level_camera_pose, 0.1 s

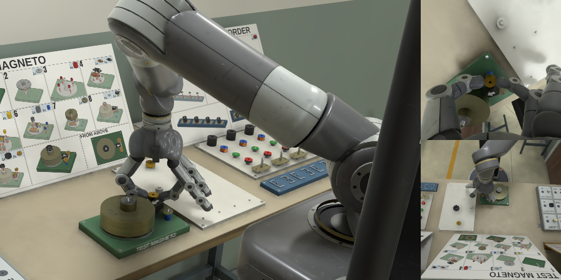R -39 742 1337, 5 100 1, 100 -5 8, 20, tips 0 -25 158, 30 116 164, 0 19 160, -30 114 166. Camera 778, 5 40 91, 99 -11 0
R490686584505600501600495508020t500500500i500500500m500500500r500500500

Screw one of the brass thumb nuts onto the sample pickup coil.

R490686584505600501600495508024t500497500i500500499m500502500
